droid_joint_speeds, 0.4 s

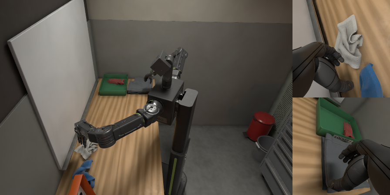R joints -5 113 -38 106 67 -10 48, 412 -528 201, 0 0 -100, 98 -18 0, 50, tips 13 8 104, 18 71 105, 3 71 105, -11 71 102, -23 73 92. L joints 99 69 -121 96 91 -52 -24, 480 390 172, -18 36 -91, -64 66 39, 45, tips 13 -11 104, 18 -68 105, 3 -68 105, -11 -69 102, -23 -70 92. Torso joints 818. Base. Camera -266 1046 1254, 33 -74 -59, -91 -42 2

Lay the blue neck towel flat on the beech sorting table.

[0.00, 0.01, 0.00, 0.00, 0.01, 0.00, 0.00, 0.38, 0.000, 0.000, 0.000, 0.000, 0.000, 0.000, 0.000, 0.000, 0.000, 0.000, 0.000, 0.000, 0.000, 0.000, 0.000, -0.09, -0.14, -0.14, -0.61, 0.34, -0.12, -0.86, 0.44, 0.000, 0.000, 0.000, 0.000, 0.000, 0.000, 0.000, 0.000, 0.000, 0.000, 0.000, 0.000, 0.000, 0.000, 0.000, -0.001, 0.000, 0.000, 0.000]
